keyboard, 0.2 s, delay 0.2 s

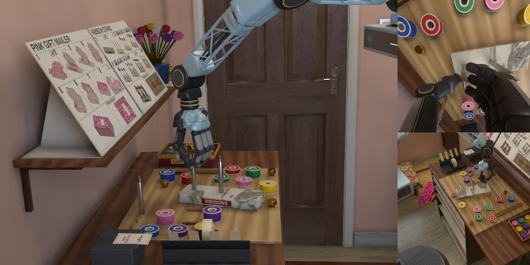R -45 537 1718, 0 100 0, 83 0 -55, 15, tips 0 -19 176, 30 13 176, 0 19 179, -30 13 177. Camera 680, -1 25 97, 100 4 0

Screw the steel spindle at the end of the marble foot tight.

> d1 f1 w1 q19 z15 thumb 0 -5 0 index 0 4 1 middle 0 1 0 ring 0 4 1
